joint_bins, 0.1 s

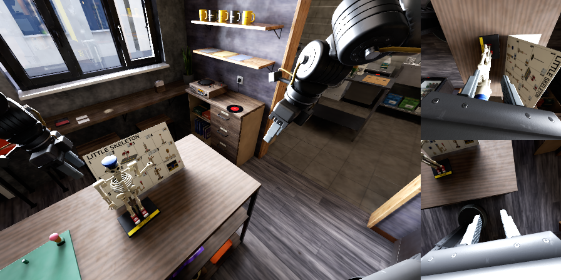R joints 144 49 -120 126 -69 24 137, 456 -298 499, 23 13 -97, 50 -87 0, 41. L joints 114 40 -115 90 -67 25 -115, 582 290 384, 5 -25 -97, 98 21 0, 45. Torso joints 922. Base. Camera 133 -22 789, 75 -20 -63, -26 -97 0

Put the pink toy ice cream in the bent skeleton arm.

128 128 128 128 128 128 128 95 122 139 127 131 132 118 136 105 128 128 128 128
